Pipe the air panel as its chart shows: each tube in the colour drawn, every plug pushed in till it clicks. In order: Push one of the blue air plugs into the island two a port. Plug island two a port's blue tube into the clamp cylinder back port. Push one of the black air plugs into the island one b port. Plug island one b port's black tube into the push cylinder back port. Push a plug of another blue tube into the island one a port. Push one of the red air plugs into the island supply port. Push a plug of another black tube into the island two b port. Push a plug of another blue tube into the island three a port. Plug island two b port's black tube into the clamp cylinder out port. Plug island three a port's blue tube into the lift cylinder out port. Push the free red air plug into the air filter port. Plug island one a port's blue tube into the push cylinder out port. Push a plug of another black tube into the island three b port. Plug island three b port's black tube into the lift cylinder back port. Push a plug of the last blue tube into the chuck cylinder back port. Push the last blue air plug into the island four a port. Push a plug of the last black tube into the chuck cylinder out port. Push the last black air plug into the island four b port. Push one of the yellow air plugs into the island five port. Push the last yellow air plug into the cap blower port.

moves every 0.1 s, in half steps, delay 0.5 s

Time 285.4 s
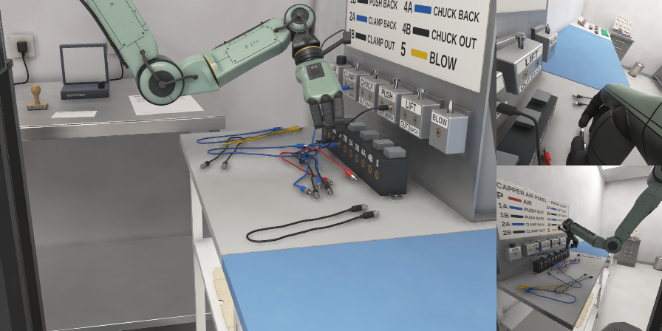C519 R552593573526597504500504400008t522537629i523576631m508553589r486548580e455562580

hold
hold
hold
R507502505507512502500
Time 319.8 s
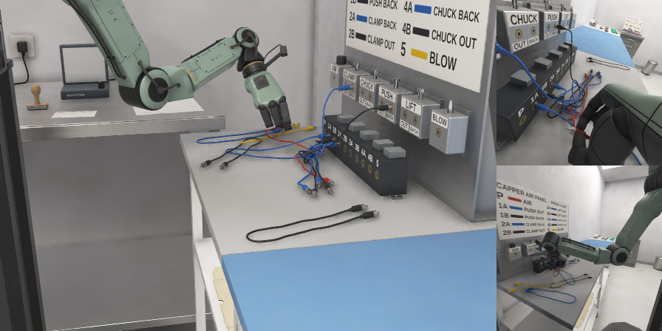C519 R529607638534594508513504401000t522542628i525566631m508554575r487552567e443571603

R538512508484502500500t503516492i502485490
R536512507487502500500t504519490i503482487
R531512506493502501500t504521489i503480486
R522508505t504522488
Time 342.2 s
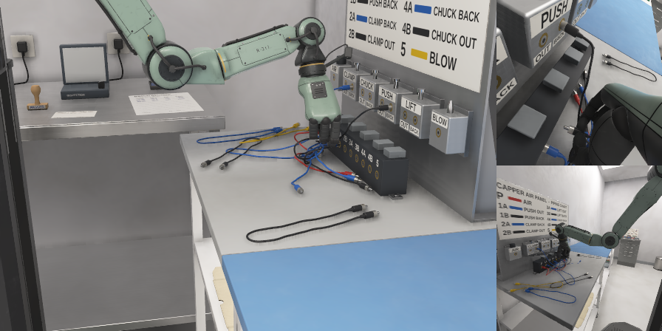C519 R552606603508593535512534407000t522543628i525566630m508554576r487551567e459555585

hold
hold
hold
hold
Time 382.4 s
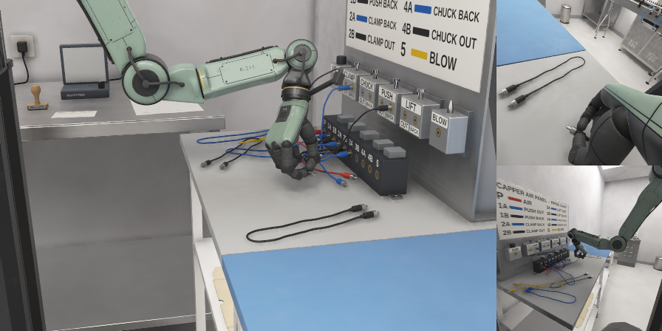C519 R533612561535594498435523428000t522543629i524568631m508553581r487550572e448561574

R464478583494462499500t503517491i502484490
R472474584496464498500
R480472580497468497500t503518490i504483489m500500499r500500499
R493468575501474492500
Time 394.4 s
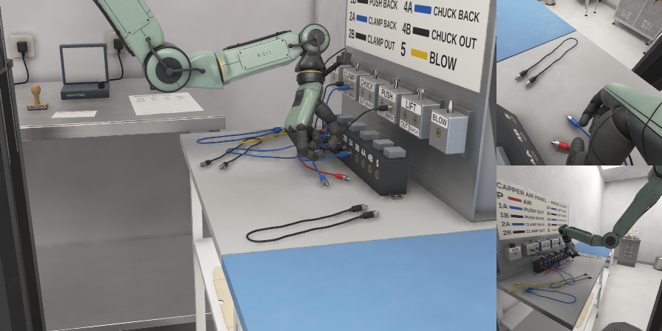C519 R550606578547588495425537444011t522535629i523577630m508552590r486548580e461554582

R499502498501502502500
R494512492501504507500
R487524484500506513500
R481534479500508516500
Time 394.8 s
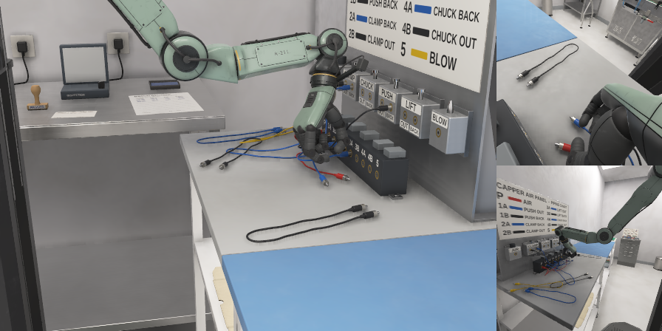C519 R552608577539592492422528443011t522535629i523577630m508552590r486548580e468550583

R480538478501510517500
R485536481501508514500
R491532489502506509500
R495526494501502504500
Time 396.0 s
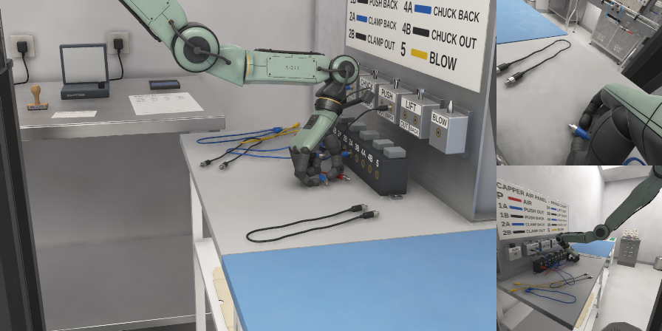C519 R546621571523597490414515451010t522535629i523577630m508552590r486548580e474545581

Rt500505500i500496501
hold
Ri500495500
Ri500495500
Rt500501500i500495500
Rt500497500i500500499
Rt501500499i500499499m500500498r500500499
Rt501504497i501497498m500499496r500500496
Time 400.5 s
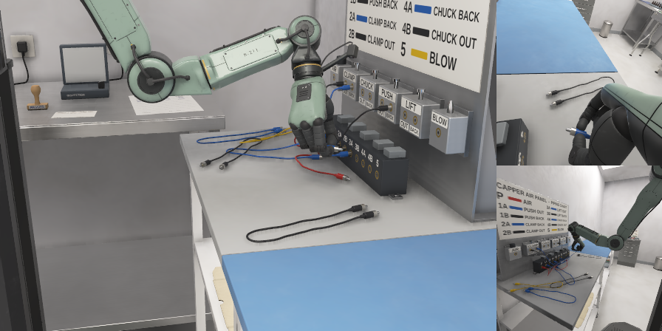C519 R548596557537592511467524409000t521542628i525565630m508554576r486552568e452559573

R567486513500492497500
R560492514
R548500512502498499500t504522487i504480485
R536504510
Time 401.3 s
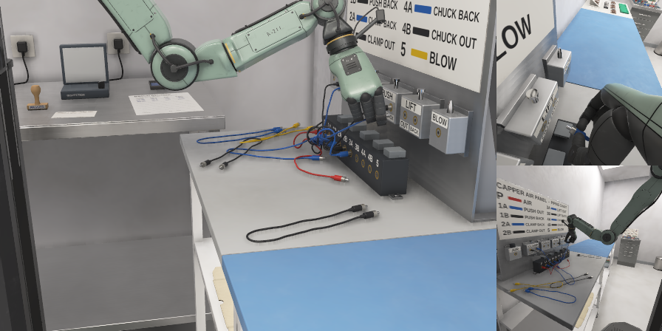C519 R574582561536589528505528404000t523542628i525566631m508554576r486552568e465552571

R499500498
hold
Rt504520489i504481486m500500499
R502498499500498500500
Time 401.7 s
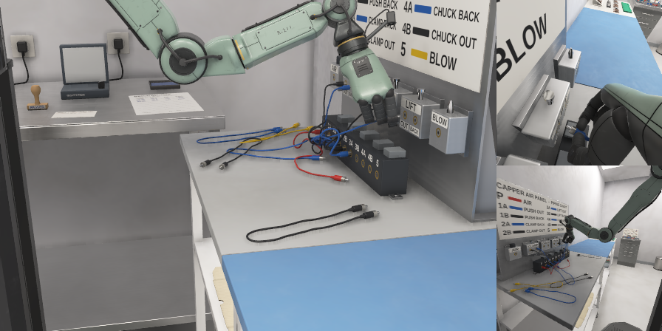C519 R578583562536589529506529404000t523542628i525566631m508554576r486552568e470549572

R502498499501492504500t503522488i504480485
R504496499500486510500t503522488
R506494498500484516500
R504494499498482517500
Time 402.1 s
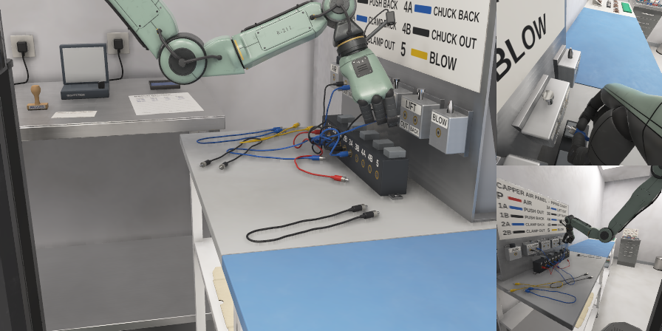C519 R578583562536589529506529404000t523542629i525566631m508554576r486552568e469549572

R503494497500480516500
R503496497498482514500
R502496499499490508500
hold
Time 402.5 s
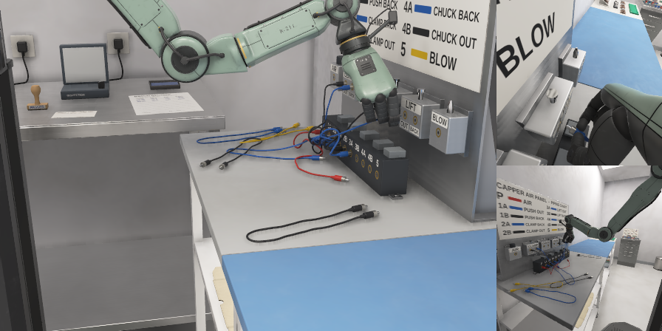C519 R578583562529590531511529405000t524542629i525566631m508554575r486552568e471548571

hold
hold
hold
R502498499
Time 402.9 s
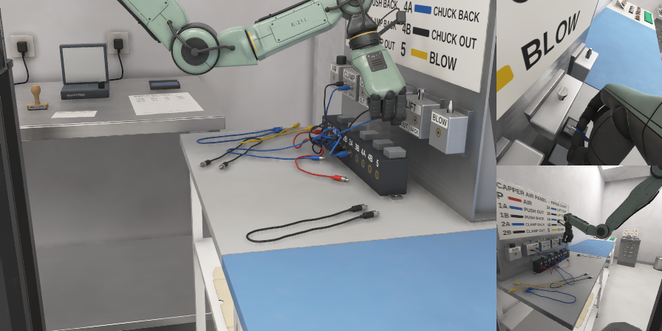C519 R579582562515593533520530407000t524542629i525566631m508554575r486552568e476544570

R504498499500496500500
R507498499502492499500
R509496498500492497500
R510496497499494498500
R509498498
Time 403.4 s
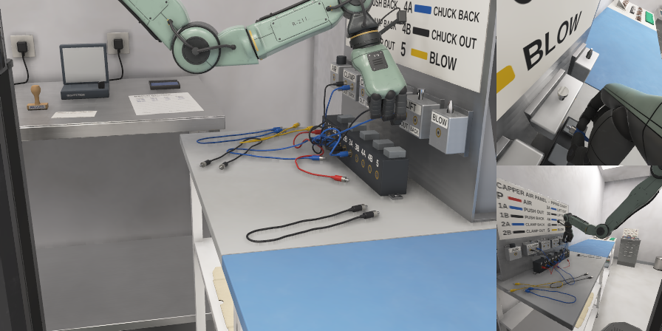C519 R578582562515593533520530407000t524542629i525566631m508554575r486552568e477544570

R510498500
R510496500
R507496499
R507496499t502521489i505480484
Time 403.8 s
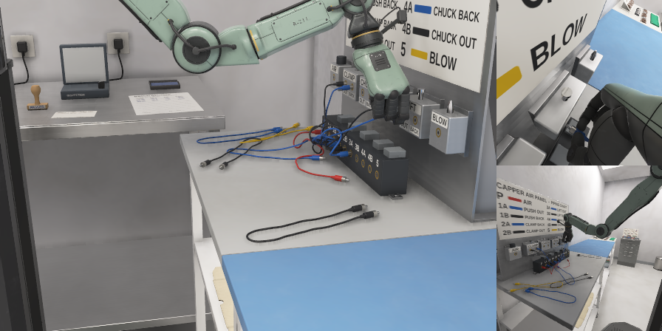C519 R580582563514593534525530408000t524542629i525566631m508554575r486552568e477543570

hold
hold
hold
hold
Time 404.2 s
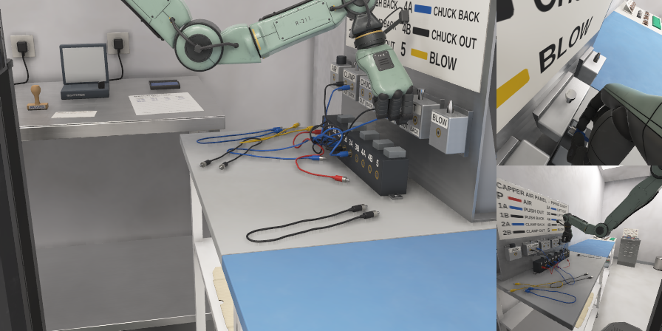C519 R581582563513593534526530408000t524542629i525566631m508554575r486552568e478542570

hold
R507496499
hold
R510496500
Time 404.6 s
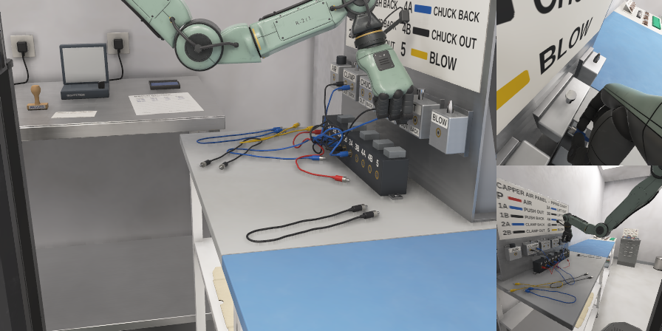C519 R581582563514593534526529408000t523542629i525566631m508554575r486552568e479542570

R514496502
R518496503
R520496502
R522496502
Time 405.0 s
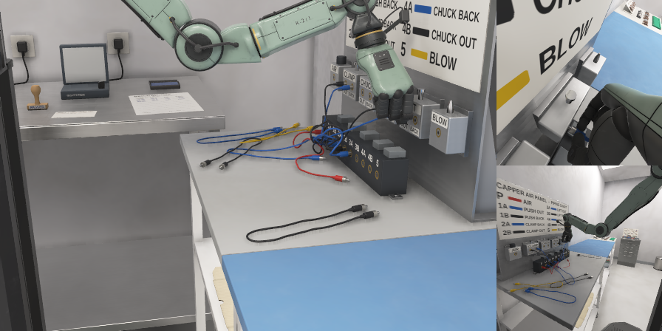C519 R581582563514593534526530408000t523542629i525566631m508554575r486552568e479542570

R524496504
R527496504t505522487i505480485
R525496503
R524496504
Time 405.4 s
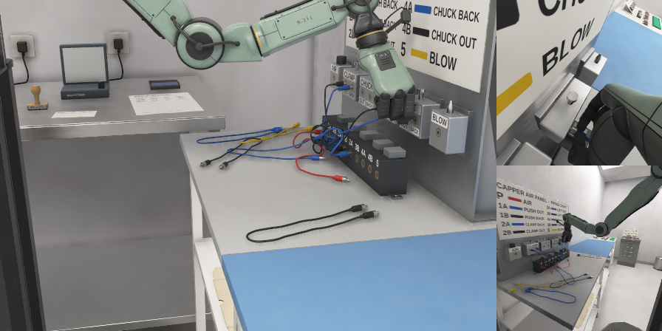C519 R582582563513593534525530408000t522542629i525566631m508554575r486552568e480541570

hold
hold
hold
R514496502
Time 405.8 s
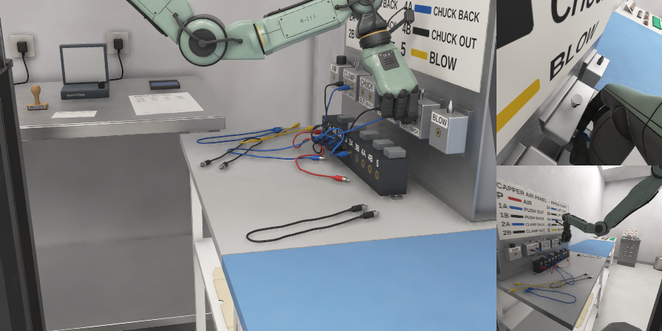C519 R584582563513593534525530408000t520542628i525566631m508554575r486552568e481540570

R504496499t505517491i504484489
R503496500t501506498i501494497
Rt499500500i500501500
Rt500499500
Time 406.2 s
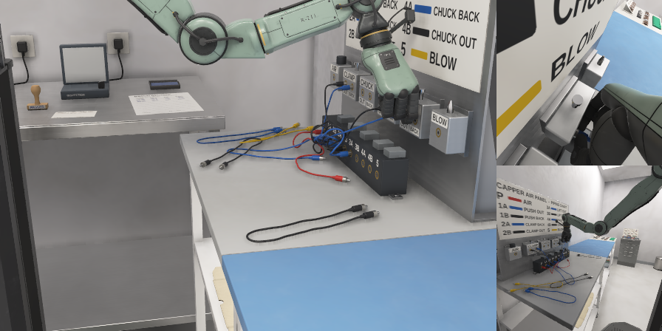C519 R584582563514593534525530408000t519543628i525566631m508554575r486552568e482539570

Rt500499499
R503502500i500501500
Rt500498499i499503499
Rt502494500i499509499m500499504r500499503
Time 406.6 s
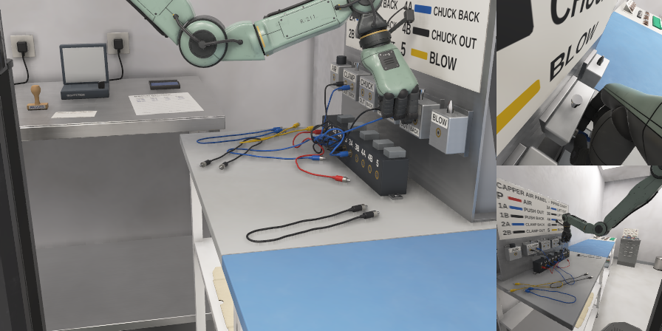C519 R584582563514593534525530408000t519542628i525566631m508554575r486552568e481540570

Rt503493500i499511499m500498508r500499506
Rt503496501i499509500m500499510r500499506
Rt502501500i499506500m500499509r500499506
Rt501503500m500500506r500499505
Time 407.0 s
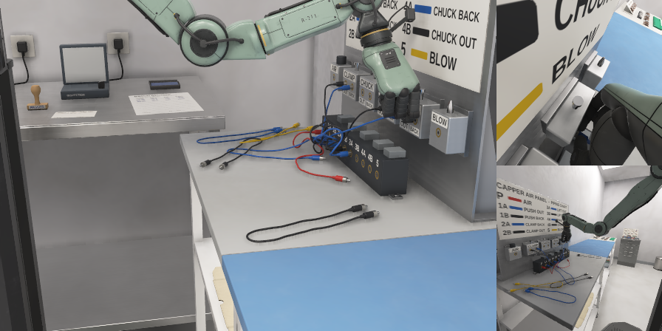C519 R585581563514593534526529408002t518540628i525567631m508554575r486552568e481540570

Ri500501500r500498505
Ri500499500m500500502
Ri500498501
Ri500497501
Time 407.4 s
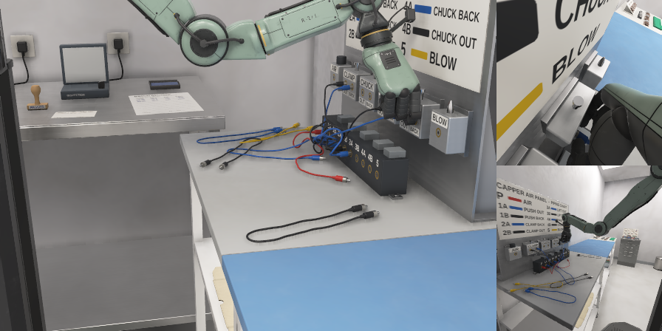C519 R585581563514593534526530408012t521534628i523578630m508552583r486551573e481540570

Ri500497500
Ri500497500
R496494501t500499501i500499500
R487480497
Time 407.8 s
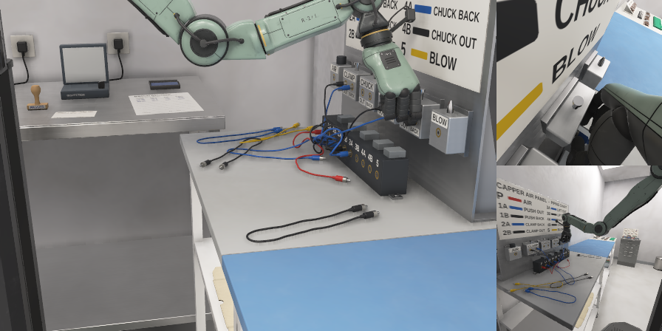C519 R585581563514593534526530408010t522536628i523580630m508552589r486548579e481540570

R471472493500502500500t500499500
R446480487499506498500
R425494483497510500500
R411506482497514500500
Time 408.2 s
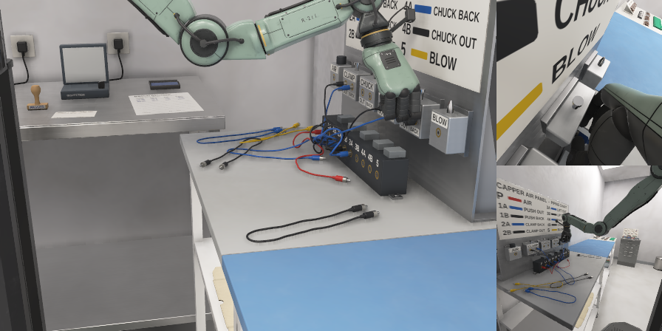C519 R585581563514593534526530408009t522537628i523577631m508552589r486548579e481540570

R408520484493522498500
R411540492489534499500
R421558504486548498500
R436572513482558499500
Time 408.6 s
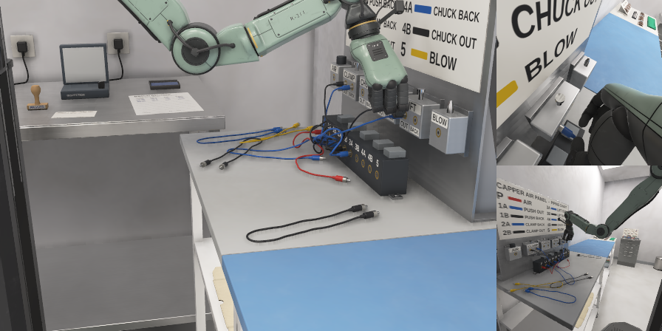C519 R576577561516593532523528407010t522536629i523577631m508552589r486548579e477544569

R449578520480560501500
R464576526481552502500
R480572529486540501500
R496562534493522501500
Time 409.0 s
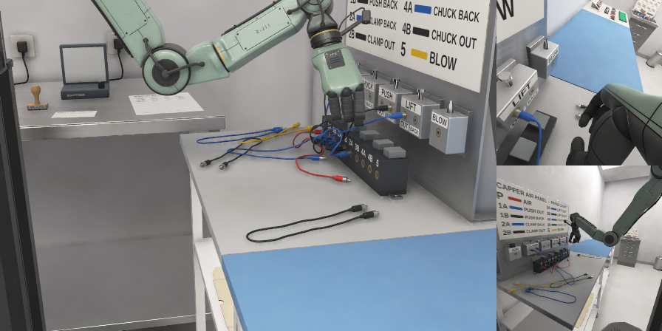C519 R557582558524594523503522403010t522536629i523577631m508552589r486548579e461555571

R506552533498508501500
R512542531
R510532525501500502500
R506518513
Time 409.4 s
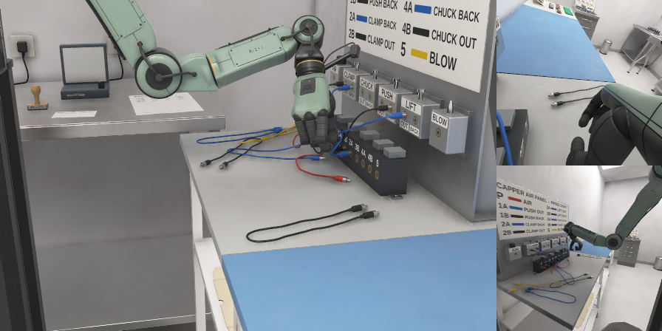C519 R547599561529596498464509407010t522536629i523577631m508552589r486548579e455558577

hold
R500498500
hold
R503502503
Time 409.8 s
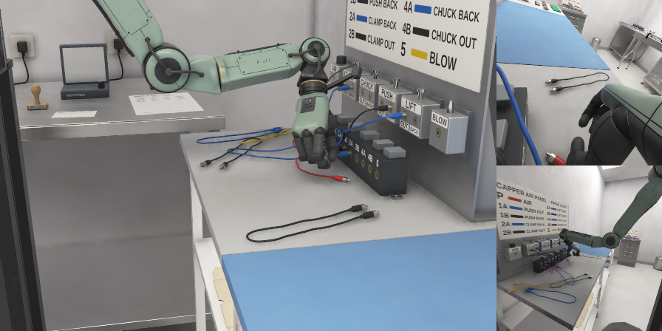C519 R549610568528596494457507410010t522536629i523577631m508552589r486548579e458556581

R516514513
R528524521
R530530525500498503500
R528532521
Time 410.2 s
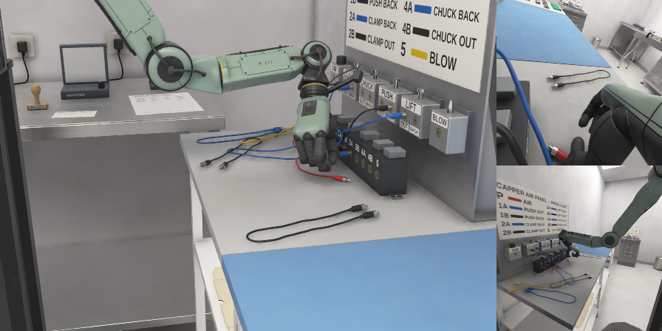C519 R549611569528596494457507410010t522536629i523577631m508552589r486548579e459555581

R514530512
R503524503
R497514500
hold
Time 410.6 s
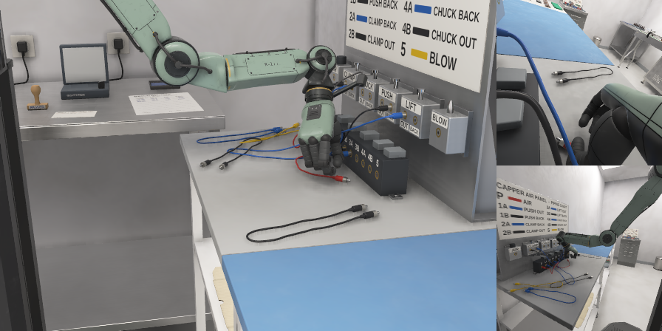C519 R553615573527596494457507410010t522536629i523577631m508552589r486548579e463553583

hold
hold
hold
hold
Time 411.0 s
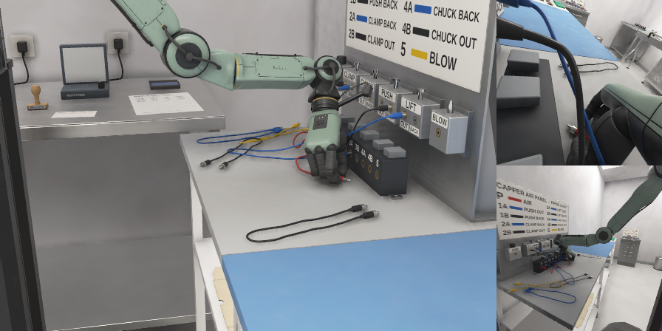C519 R556621575526596495458506410010t522536629i523577631m508552589r486548579e469549585

hold
hold
hold
hold
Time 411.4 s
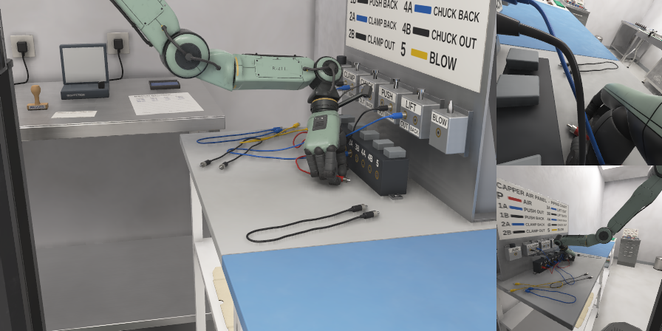C519 R556621575527596495458507410010t522536629i523577631m508552589r486548579e468549585

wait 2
Rt500500501
R501502502
Rt500502500i500497499
R500502500t500505500i501495500
Rt500505499i501495500
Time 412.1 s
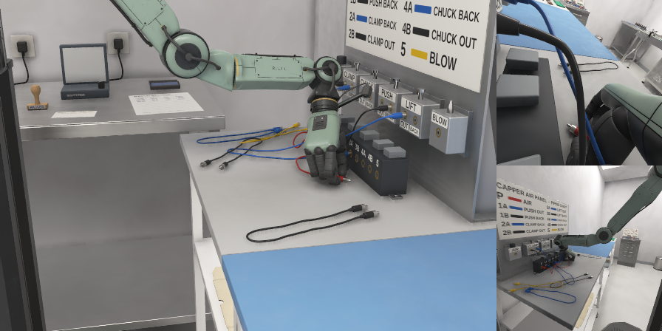C519 R556621575527596495458507410010t522536629i523577631m508552589r486548579e468549585

Ri501495500
Ri501495500
Ri500495500
Rt500502500i500498500
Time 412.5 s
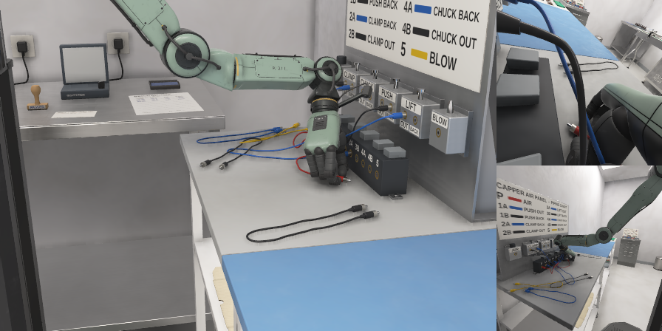C519 R556621575527596495458507410008t522536629i524576631m508552589r486548579e469549585

R500502500t500501499i500498499
R500504500t500504498i501495498m500500497r500500498
Rt500507497i501493497m500500496r500500496
hold
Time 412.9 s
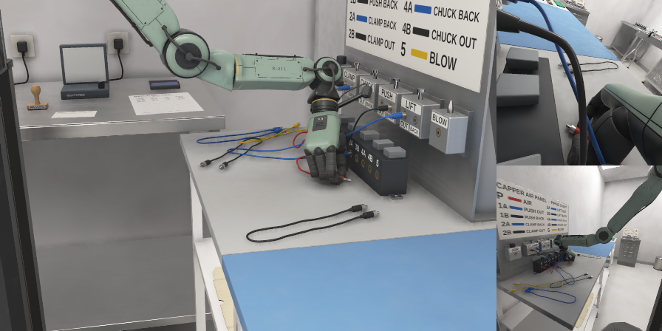C519 R556622575527596495458507410001t522540629i525569631m508552589r486548579e468549585

Rm500500496r500500496
Rm500500496r500500497
R500504500i501494497m500500496r500501497
Rm500500496r500501497
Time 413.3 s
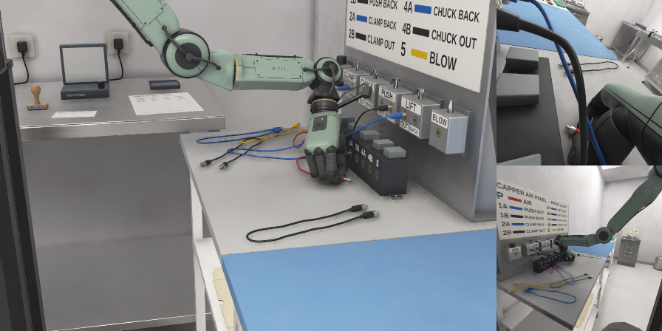C519 R556622575527596495458507410000t522541628i525567630m508552588r486548578e468549585

hold
Rm500500496r500501497
hold
hold
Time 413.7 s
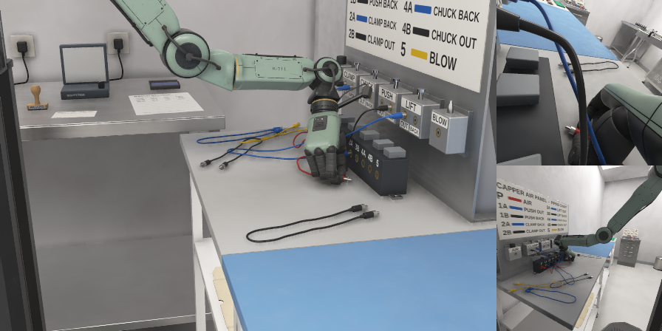C519 R556622575527596495458507410000t522541628i525567630m508552583r486548573e468549585

R488494494t501509496i501492496m500502499r500501499
R473484489t502516493i503486492m500501500r500501500
R459474481500498500500t503522488i504480487
R450466479502496499500t504522488r500501499
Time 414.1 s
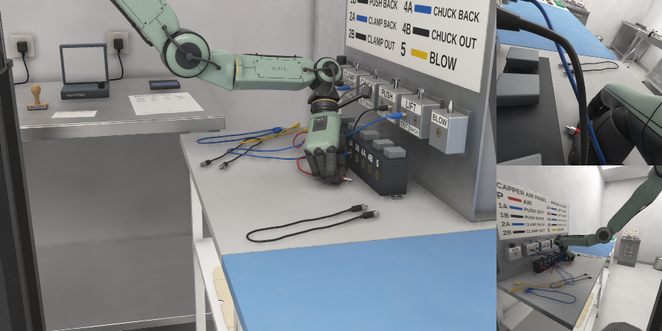C519 R556622575527596495458507410000t522541628i525566630m508552578r486550570e469548585

R443462484503490497500t504522488i505479487m500501499
R441462494504484499500i504479486
R443460502506482498500
R443452518509478498500
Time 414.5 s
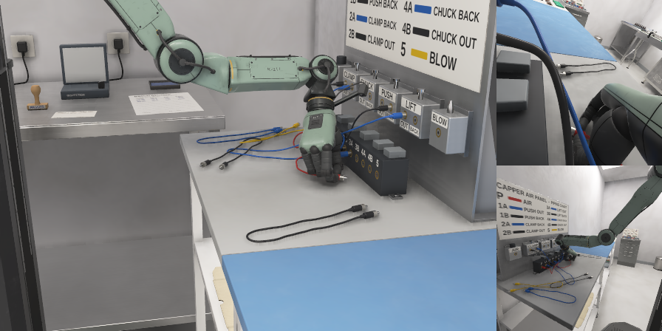C519 R552619573527596495458507409000t522542628i525566630m508553577r486551569e465551584

R444444535510474497500
R449438551511472494500
R456436564512472490500
R465440574513472487500
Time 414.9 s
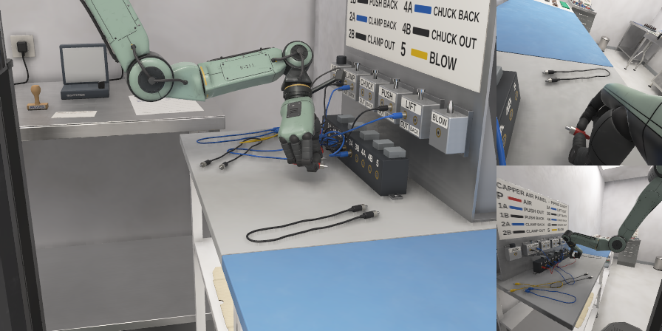C519 R539611571528596501466510406000t522543628i525566631m508554576r486552568e449560579

R470446581514474486500
R478454587514478489500
R484464595512480490500
R489470601511480491500
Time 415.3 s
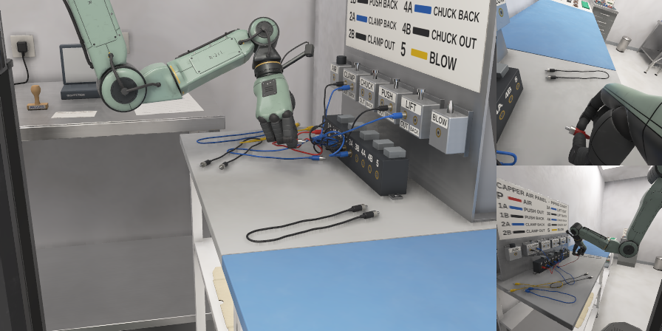C519 R528598580531594514486519403000t522543628i525566631m508554576r486552568e434565577

R492474602512482493500
R498476599511488494500
R504480594505492496500
R510486592503498495500
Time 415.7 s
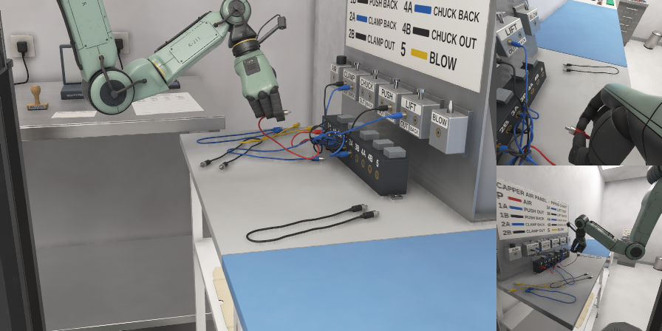C519 R522587598536589529506528404000t522543628i525566631m508554576r486552568e427567577

R514492591502502493500
R515492588499504493500
R515492586498504494500
R514492578496504495500
